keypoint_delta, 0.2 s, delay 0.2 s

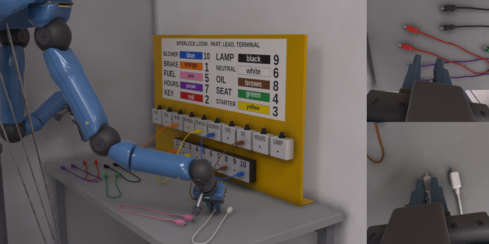R 97 576 1555, 23 73 65, 94 0 -33, 13. L -444 460 2129, 23 97 10, 41 0 -91, 24. Base. Camera 596, 0 18 98, 100 2 0

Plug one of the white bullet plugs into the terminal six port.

R493488499513501496488501505 L500500500 B500500500
